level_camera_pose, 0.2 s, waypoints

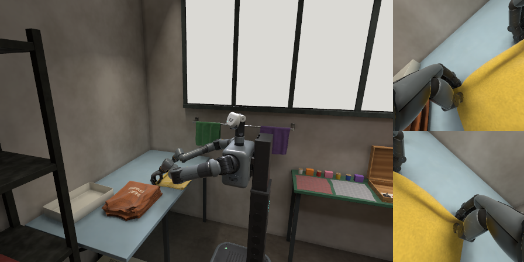R -255 866 1814, 0 100 0, -94 0 34, 5, tips 18 42 119, 25 62 123, 6 64 123, -14 62 121. L -323 865 1617, -1 100 1, 94 1 -35, 5, tips 17 -42 119, 25 -63 123, 6 -63 123, -14 -62 121. Base. Camera 1680, 0 26 97, 100 1 0
R436716704500600500406500534005t500500500i500500500m500500500r500500500 L419716654499600501594501465005t500500500i500500500m500500500r500500500 B500500500

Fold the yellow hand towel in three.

R437718703501600500406501534000t500505499i500496499m500497500r500498500 L420718654499600500594501465000t501495499i499507499m500503500r500501500
